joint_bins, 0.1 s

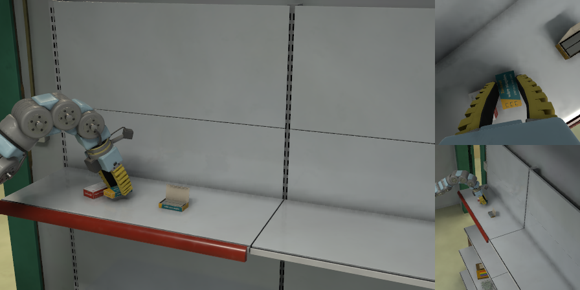R joints 49 16 -31 20 -47 -36 -14, 750 -245 25, 38 -15 -91, -36 -93 0, 36. Torso joints 528. Base. Camera -401 -983 564, 89 35 -30, 37 -93 0

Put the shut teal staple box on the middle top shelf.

128 130 128 128 129 126 129 91 128 128 128 128
